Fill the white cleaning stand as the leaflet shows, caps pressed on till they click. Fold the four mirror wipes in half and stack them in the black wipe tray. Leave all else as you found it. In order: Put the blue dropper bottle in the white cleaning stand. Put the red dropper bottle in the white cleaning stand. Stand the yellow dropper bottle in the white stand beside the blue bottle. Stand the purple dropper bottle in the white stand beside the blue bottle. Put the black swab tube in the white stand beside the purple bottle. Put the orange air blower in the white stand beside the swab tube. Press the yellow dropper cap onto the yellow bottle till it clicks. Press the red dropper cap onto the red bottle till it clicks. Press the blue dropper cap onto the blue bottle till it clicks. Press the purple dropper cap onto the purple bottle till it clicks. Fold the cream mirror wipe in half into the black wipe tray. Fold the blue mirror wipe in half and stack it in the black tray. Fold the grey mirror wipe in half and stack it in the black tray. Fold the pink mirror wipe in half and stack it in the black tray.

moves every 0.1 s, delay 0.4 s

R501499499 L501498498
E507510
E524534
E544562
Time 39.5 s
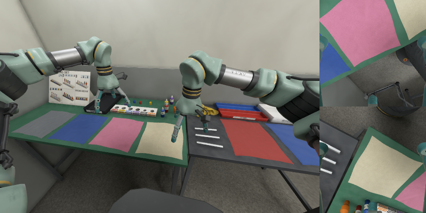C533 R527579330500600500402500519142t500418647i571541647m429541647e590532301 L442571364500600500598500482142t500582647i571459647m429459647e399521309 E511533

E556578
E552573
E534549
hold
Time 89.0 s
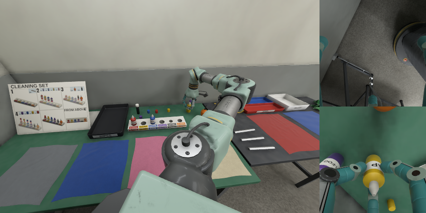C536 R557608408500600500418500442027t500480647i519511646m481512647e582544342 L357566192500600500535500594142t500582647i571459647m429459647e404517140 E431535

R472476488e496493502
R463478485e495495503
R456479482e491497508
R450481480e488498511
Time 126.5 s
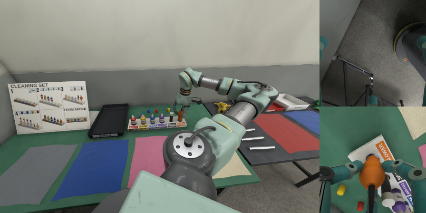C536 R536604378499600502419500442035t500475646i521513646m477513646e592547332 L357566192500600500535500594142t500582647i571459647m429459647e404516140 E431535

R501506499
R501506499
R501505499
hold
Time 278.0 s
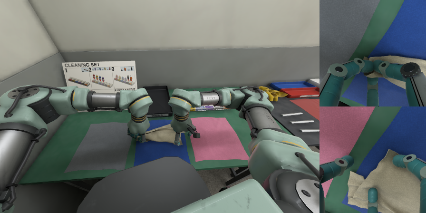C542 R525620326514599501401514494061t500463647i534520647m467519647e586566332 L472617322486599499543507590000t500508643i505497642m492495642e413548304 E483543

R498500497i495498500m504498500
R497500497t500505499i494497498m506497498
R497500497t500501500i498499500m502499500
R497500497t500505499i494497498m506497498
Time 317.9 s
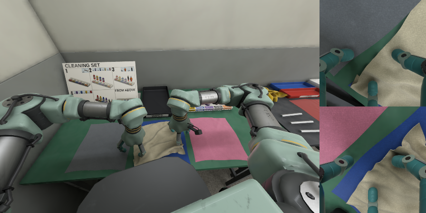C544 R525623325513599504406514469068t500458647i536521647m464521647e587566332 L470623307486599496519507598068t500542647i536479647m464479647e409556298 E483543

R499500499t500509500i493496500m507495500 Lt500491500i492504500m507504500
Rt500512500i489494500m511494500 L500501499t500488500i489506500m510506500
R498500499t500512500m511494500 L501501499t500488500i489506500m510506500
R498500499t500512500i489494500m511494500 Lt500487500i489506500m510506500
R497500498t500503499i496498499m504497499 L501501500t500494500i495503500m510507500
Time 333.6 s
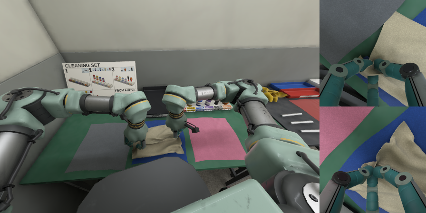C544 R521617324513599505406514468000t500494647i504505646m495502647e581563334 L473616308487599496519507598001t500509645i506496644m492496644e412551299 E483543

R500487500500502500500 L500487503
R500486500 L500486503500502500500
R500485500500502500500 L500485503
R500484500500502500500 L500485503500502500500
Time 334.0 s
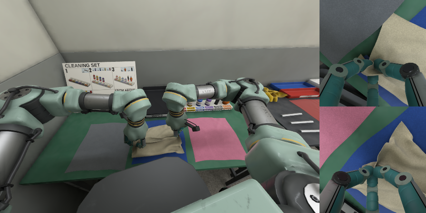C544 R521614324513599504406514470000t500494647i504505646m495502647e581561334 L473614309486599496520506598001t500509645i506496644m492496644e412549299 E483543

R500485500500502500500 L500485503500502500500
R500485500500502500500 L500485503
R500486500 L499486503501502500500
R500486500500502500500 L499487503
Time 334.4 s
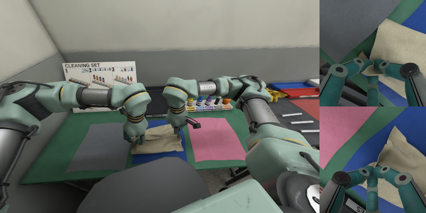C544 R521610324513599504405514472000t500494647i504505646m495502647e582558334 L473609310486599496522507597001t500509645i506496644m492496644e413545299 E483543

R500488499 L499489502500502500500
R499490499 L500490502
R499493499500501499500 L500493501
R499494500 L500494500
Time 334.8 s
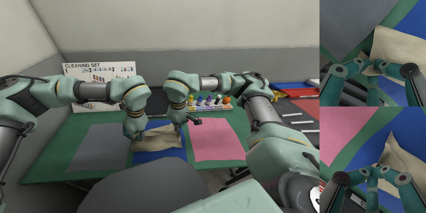C544 R521605325513599504405514474000t500494647i504505646m495502647e582555334 L473605312486599497524506597001t500509645i506496644m492496644e413541299 E483543

hold
hold
hold
hold
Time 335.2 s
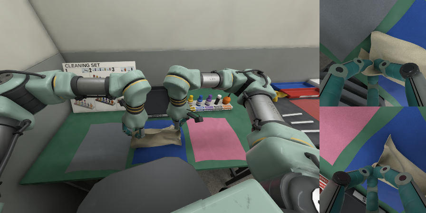C544 R521602325514599503404514475000t500494647i504505646m495502647e581553335 L473602313486599497526507596001t500509645i506496644m492496644e414539298 E483543

hold
L499499499
hold
hold
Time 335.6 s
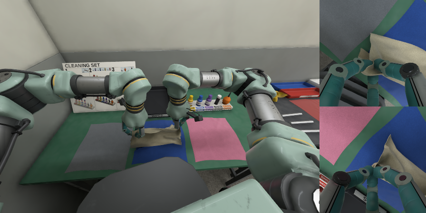C544 R521601325514599503404514475000t500494647i504505646m495502647e581553335 L473601313486599497525507596001t500509645i506496644m492496644e414539298 E483543

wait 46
R500497499 L500497500
R500496501 L500496500
R499494503500499500500 L500493501
R499492504 L499492502501499499500
R499489506501498500500 L499489504
R499487507 L499487505501498499500
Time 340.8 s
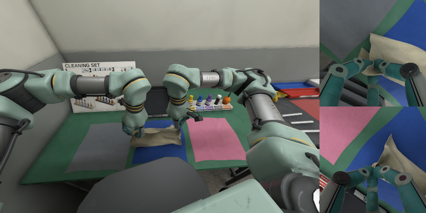C544 R522601325514599503404514475000t500494647i504505646m495502647e581552334 L473601313486599497525507596001t500509645i506496644m492496644e414539298 E483543

R499485509501498500500 L500485506500498500500
R500484510500498501500 L500484506500498500500
R500484511500498501500 L500484506500498500500
R499483511500498500500 L500484507501498499500
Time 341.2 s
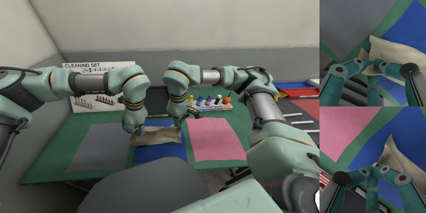C544 R521599328514599504405514474000t500494647i504505646m495502647e582550334 L473598314487599497525506597001t500509645i506496644m492496644e413537298 E483543

R499483510500498500500 L500484507501498499500
R498483510501497500500 L499484507501497499500
R499485510 L499484506
R499485509501498500500 L500485506500498500500
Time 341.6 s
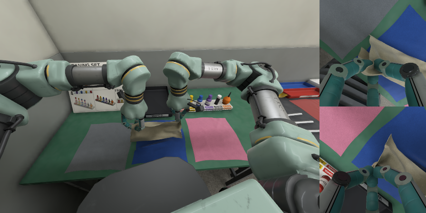C544 R521593332513599504405513472000t500494647i504505646m495502647e583546334 L474593317487599497522506597001t500509645i506496644m492496644e414533297 E483543

R500487507 L500487505
R499489506500498500500 L500490504500498500500
R499492504 L499492502
R499494503 L499494501
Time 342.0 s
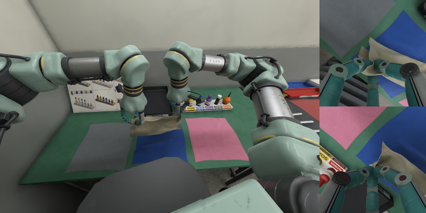C544 R521588336513599505406514469000t500494647i504505646m495502647e583541333 L474588320488599497519505598001t500509645i506496644m492496644e415529296 E483543

L499496500
hold
hold
hold
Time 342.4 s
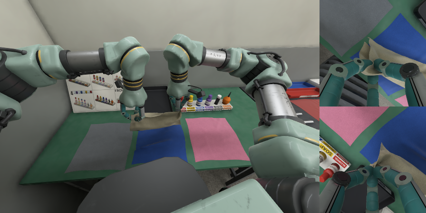C544 R521585338512599505406513467000t500494647i504505646m495502647e582539333 L474585322488599497518505598001t500509645i506496644m492496644e416527296 E483543

R499498499
hold
hold
hold
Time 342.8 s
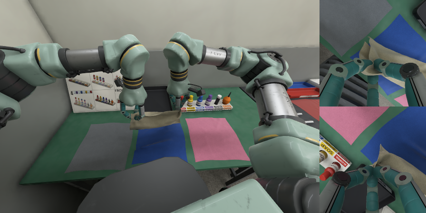C544 R521584339512599505407513467000t500494647i504505646m495502647e582539333 L474584322488599497517505598001t500509645i506496644m492496644e416527296 E483543

hold
hold
hold
hold
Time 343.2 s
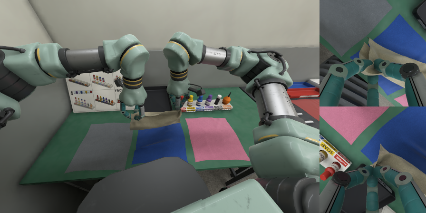C544 R521584339513599505407513467000t500494647i504505646m495502647e582539333 L474584322488599497517505598001t500509645i506496644m492496644e416527296 E483543

hold
hold
hold
hold
hold
hold
hold
hold
hold
hold
hold
hold
hold
hold
hold
hold
hold
hold
hold
hold
hold
hold
hold
hold
hold
hold
hold
hold
hold
hold
hold
hold
hold
hold
hold
hold
hold
hold
hold
hold
hold
hold
hold
hold
hold
hold
hold
hold
hold
hold
hold
hold
hold
hold
hold
hold
hold
hold
hold
hold
hold
hold
Li489507493
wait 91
R499499500501499500500 L500498499501499500500
R499499502501497500500 L500498499501497499500e499506502
R498498506501495500500 L501498498501495499500
R497498509501494500500 L501499498501494499500
R496498512501492501500 L501499498501492499500
R496498515501490501500 L502499499501490498500
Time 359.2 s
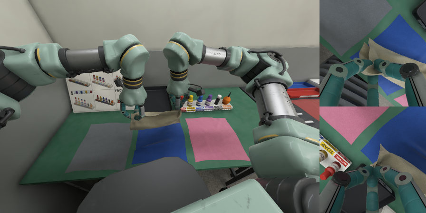C544 R521584339512599506407514466000t500494647i504505646m495502647e582538333 L474584322488599498516504599001t500509645i506495644m492496644e416527296 E483543

R495498518502488501500 L503498500501488497500
R494498519502487501500 L504498500502487497500
R493498520503486501500 L505498500502487497500
R493497520503486501500 L505499501502487497500
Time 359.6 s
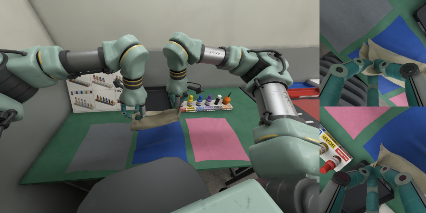C544 R520585343511599507410513458000t500494647i505504646m495502647e582538333 L475584322490599498507503600001t500509645i506495644m492496644e416529297 E483543

R493498520503486500500 L506499502502487497500
R492498520502487500500 L506499502501487498500
R492498520502487500500 L507498502501486498500
R492498521503487501500 L507498503501486497500
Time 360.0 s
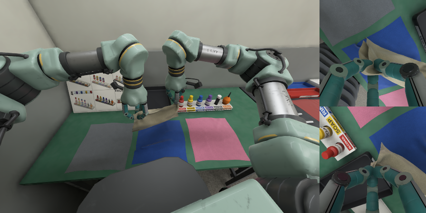C544 R518584351508599512418513444000t500494647i505504646m495502647e581537333 L476584323494600498491501600001t500509645i506495644m492496644e415532297 E483543

R492499520503487500500 L507498504502487497500
R491499520503486500500 L508499504502487497500
R490498520503486500500 L508499505501486497500
R490498520503486500500 L509499505501486497500
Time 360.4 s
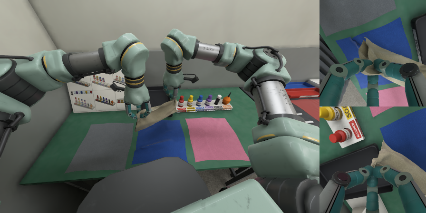C544 R515584359506599515429515431000t500494647i505504646m495502647e579536333 L479584324497600499474500597001t500509645i506495644m492496643e416534298 E483543

R490498520503486500500 L509499505501486497500
R489499519504485500500 L510499505502485497500
R489499519504484500500 L511499506502484497500
R488499519504484500500 L512499507501484497500
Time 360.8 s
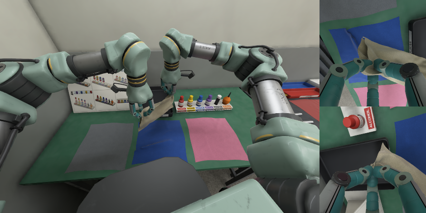C544 R512584367503598519441517421000t500494647i505504646m495502647e576536334 L482584326501600500459500591001t500509645i506495644m492496643e418536299 E483543

R488498520503484500500 L513499508501484497500
R488498519504484500500 L513499509501484497500
R488498519504484499500 L513499509502484496500
R488498518504485499500 L513499510502484496500
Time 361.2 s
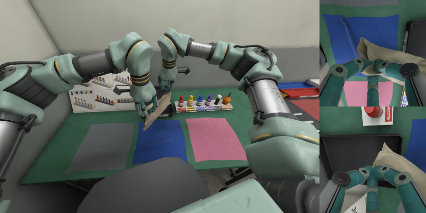C544 R508584374499597523457520412000t500494647i505504646m495502647e573536335 L486584329504600503442500582001t500509645i506495644m492496643e421538300 E483543

R488498518504485500500 L513499512502485496500
R489498518504486500500 L513499514501486496500
R491498518505488500500 L512499515501488496500
R492499518505489500500 L511499516502489496500
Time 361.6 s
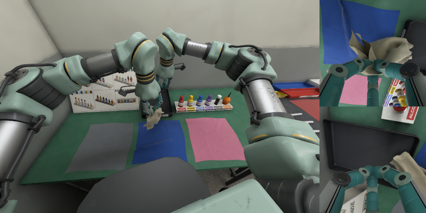C544 R503584381495596526475524406000t500494647i504504646m495502647e569536336 L491584333507600505427502569001t500509645i506495644m492496643e424540302 E483543

R494499518505490500500t500522486i476485480m526486478 L510499517502490496500e513508504
R495499518505492500500t500515490i484489487m519491486 L508498518502492496500e513509504
R498498520505494501500t500508495i492493494m511496493 L508499520503494496500
R500498522505495501500t500503498i499497498m504500497 L507499522503495496500
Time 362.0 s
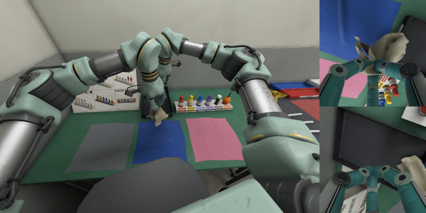C544 R500584388490595530491529405000t500494647i504504646m495502647e566537336 L496584339511599508418505556001t500509645i506495644m492496643e428542303 E483543

R503498527505496501500t500503498 L509500526504496496500
R505499530506497501500 L511500531504496496500
R508500534506497501500 L513500534505497496500
R511501535506497501500 L515500536505497496500
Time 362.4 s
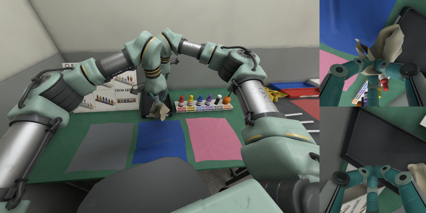C544 R499584396487593534499534406000t500493647i506504646m494503647e564539337 L499584346515598512413507549001t500509645i506495644m492496643e432545304 E483543

R514501534506498501500 L516501535505497496500t500488494i486509491m512507493
R516501532506498501500 L518502532505497496500t500486492i483511488m515508490
R517502526505499501500 L518502526505498496500t500483490i480512485m518510487
R518503520504499501500 L519503519t500481488i478514482m521512484
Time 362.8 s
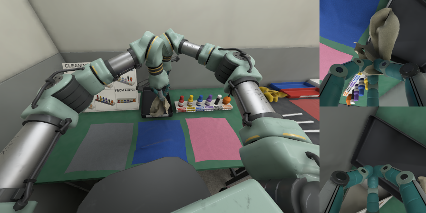C544 R501584408484591539502540408000t500493647i507504646m493504647e562541338 L504585359519597517412509546001t500509645i506495644m492496643e440545305 E483543

R518505512 L519505512t500479486i475516478m524513481
R520507506 L519508506t500484490i481512485m518510487
R521512502500502501500 L518512502501502500500t500490495i488508492m511506494
R522516501500503501500 L517516500t500491496i489507493m509505495
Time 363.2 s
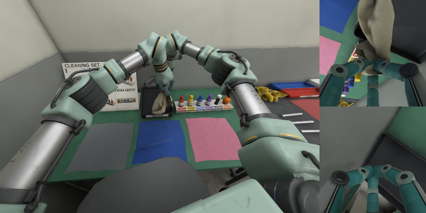C544 R509584420482588544503545411000t500493647i507504646m494504647e562542339 L512585371522595522411511544001t500509645i506495644m492496643e452545307 E483543

R519517500500503501500 L514518500501503500500t500491495
R517516499500502501500 L512516499501503501500t500490495i489508492m510506494
R513512499500502501500 L510512498501503501500e514494497
R510508498 L506509497e510483498
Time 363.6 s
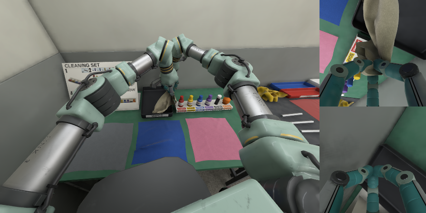C544 R516589423482588544501545411000t500493647i507504646m494504647e567545339 L518589373523595522412511546001t500509645i506495645m492496644e460547307 E483543

R505503498 L501503499e506482497
R502501498 L498500499t500487493i485510490m513508492
Lt500489494i487509491m512507493
Lt500490495i488508492m510506494
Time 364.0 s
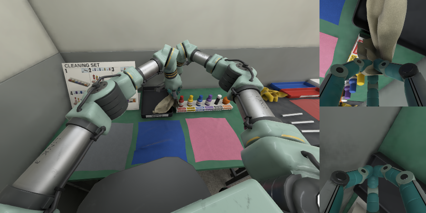C544 R521594423482588545498545411000t500493647i507504646m494504647e572549338 L523595373522595522413509549001t500509645i506495645m492496644e464546306 E483543

hold
hold
Rt500504498
L499498496
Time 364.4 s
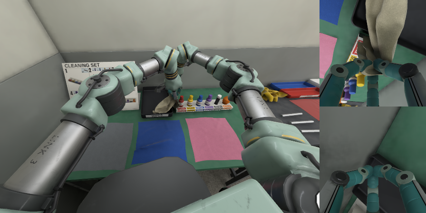C544 R522595423482588545498545411000t500493647i507504646m494504647e572549338 L523595374523595522413509549001t500509646i506495645m492496644e464543306 E483543

R500497497
hold
hold
R499498498
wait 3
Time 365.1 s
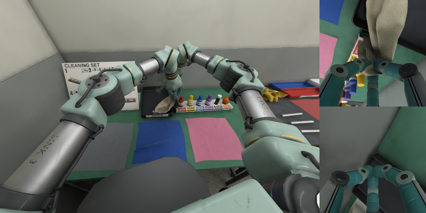C544 R522594423482588545498545411000t500493647i507504646m493504647e572549338 L523595373523595522413509549001t500509646i506495645m492496644e464543306 E483543

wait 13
Rt500505498
hold
hold
hold
Rt500504498m505498498
hold
R502495497500501501500t500496500i504500500m498502500 L497495497
R505489496t500478502i520510502m481512502 L496491497
R510482493499502502500t500463500i531517501m468519501 L493485496
R514476490498502503500t500470499i530517500m469518500 L491480496
R518471486498503504500t500480498 L489476495
R521469484498504504500t500492499m491504498 L489474494
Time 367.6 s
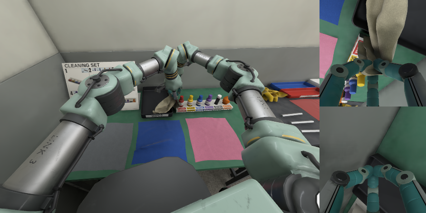C544 R523594423482588545497545411003t500491647i509504646m492505647e573548338 L522594373523595522413509549001t500509646i506495645m492496644e463542306 E483543

R521471482497504504500m497501499 L490473493
R521473481497505504500i500501500 L491473493
R521478480496506504500 L493473493
R522482478496508504500 L495474493
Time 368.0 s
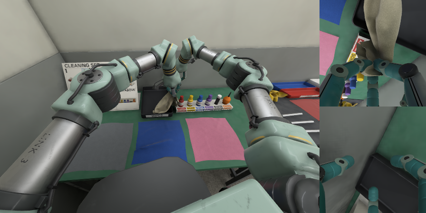C544 R528586420480588544493543410075t500455647i539522647m461524648e580544335 L520588372523595522413509549001t500509646i506495645m492496644e460538305 E483543

R523485476494511503500t500501500i499500500m501499500 L497473491501500499500
R524486474493513503500 L498473490502500499500
R524487472492515503500 L498471488503499499500
R524488469492515503500 L498471488503499499500
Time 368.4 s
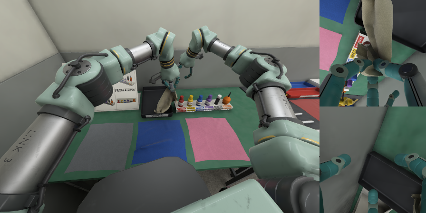C544 R536577414479588542485539409078t500453647i541523647m459524647e589541331 L517579371523595522413509549001t500509646i506495645m492496644e457532304 E483543

R524490467492515502500 L499472486503500499500
R525491466492515502500 L499473485503500499500
R524492466492515502500 L499475484
R522492465491515502500 L499478484502500500500
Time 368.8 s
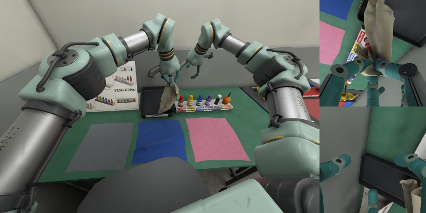C544 R544573405481591538469531410077t500454647i540523647m460523647e597538327 L516569368523594524413509548001t500509646i506495645m492496644e453526303 E483543

R519493465491515502500 L499481484502500500500
R516494465492515502500 L499485483503500499500
R513496465492516502500 L500489482
R510498465492516501500 L500494482
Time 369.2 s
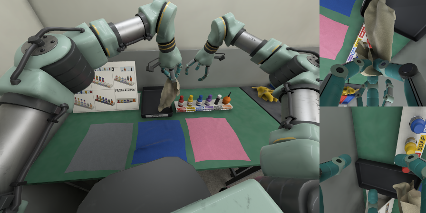C544 R554571393485594532451522415077t500454647i540523647m460523647e605537321 L516560364524593528413508549001t500509646i506495645m492496644e450520301 E483543

R508500465493516501500 L502497482499500499500
R508501466493516500500 L503498481498500499500
R507503466493516499500 L505499480497500499500
R506505466493517499500 L506499478497501499500
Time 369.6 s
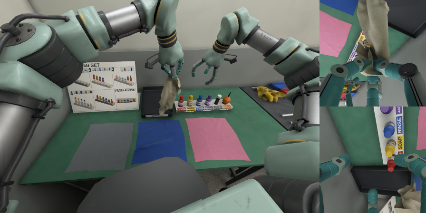C544 R559569381488596525435512425077t500454647i540523647m460523647e611536316 L516556358525592530413507549001t500509646i506495645m492496644e445517300 E483543

R505507466493517499500 L507499477497501499500
R505509466493517499500 L508499476497501499500
R505510465493516499500 L510499475497500500500
R504512465493516499500 L511498475497500500500
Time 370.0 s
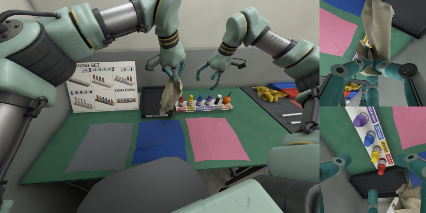C544 R563570369493598519422506438077t500454647i540523647m460523647e616537312 L518555352526592528413509549001t500509646i506495645m492496644e444517300 E483543

R503512468494515500500 L511498476
R502511472494513500500 L509498478498501499500
R501508478496510500500 L507499482498501499500
R501506483497507499500 L504499487
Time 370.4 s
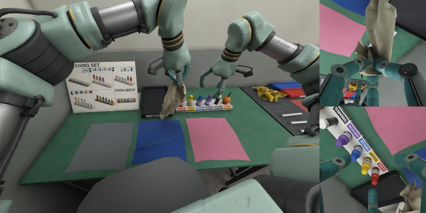C544 R565574357497599512411503455077t500454647i540523647m460523647e619539309 L521556344526593525413512549001t500509646i506495645m492496644e444516299 E483543

R500503489498505499500 L502499492
L501499495
hold
hold
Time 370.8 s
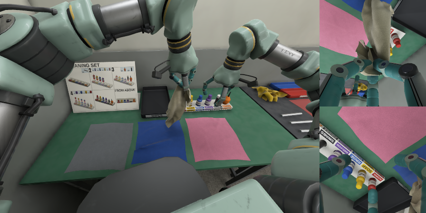C543 R566578348499600507405501470077t500454647i540523647m460523647e622542307 L525555337527594522414513549001t500509646i506495645m492496644e444515299 E483543

hold
hold
hold
R499499500 L499499499
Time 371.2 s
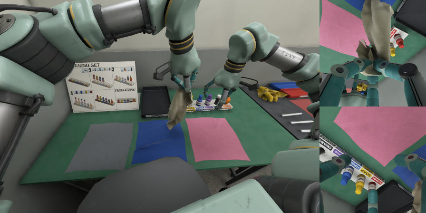C543 R566579346500600505404501473077t500454647i540523647m460523647e622542306 L526555336527594522414514549001t500509646i506495645m492496644e445515299 E483543

L499499500
hold
hold
L499498498
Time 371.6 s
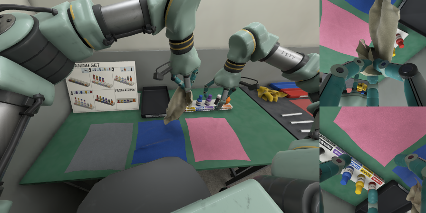C543 R566579346500600505404501473077t500454647i540523647m460523647e622542306 L526555336527594522414514549001t500509646i506495645m492496644e445515299 E483543

hold
hold
hold
hold
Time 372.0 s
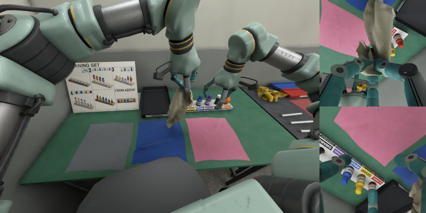C544 R566579347500600505404501473077t500454647i540523647m460523647e622542307 L526556336527594522414514549001t500509646i506495645m492496644e445515299 E483543

hold
hold
hold
hold
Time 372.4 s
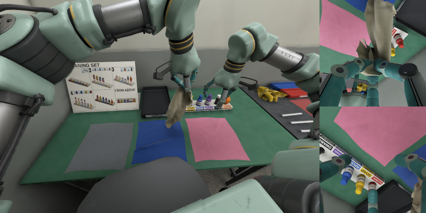C543 R566579347500600505404501473077t500454647i540523647m460523647e622542307 L525555336527594522414514549001t500509646i506495645m492496644e445515299 E483543

hold
hold
hold
hold
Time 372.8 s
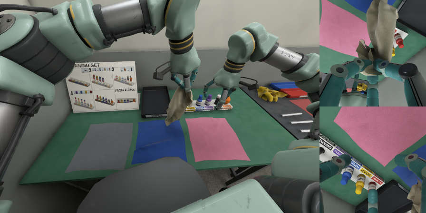C543 R566579347500600505404501473077t500454647i540523647m460523647e622542307 L525555336527594522414514549001t500509646i506495645m492496644e445515299 E483543

hold
hold
hold
hold
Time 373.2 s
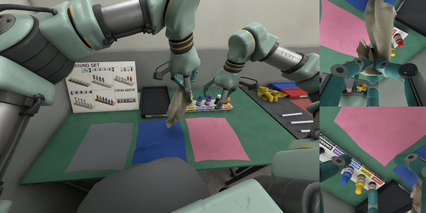C543 R566579347500600505404501473077t500454647i540523647m460523647e622542307 L525555336527594522414514549001t500509646i506495645m492496644e445515299 E483543

hold
hold
hold
hold
